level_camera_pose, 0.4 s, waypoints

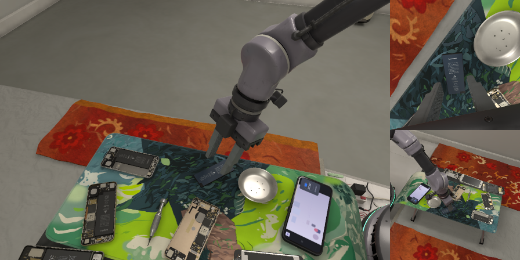R 55 469 320, -26 96 -13, 59 5 -80, 43. Camera 941, 0 75 66, 100 0 0
R514617330474596487559505420043

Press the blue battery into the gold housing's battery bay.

R514617330483598502586516451105
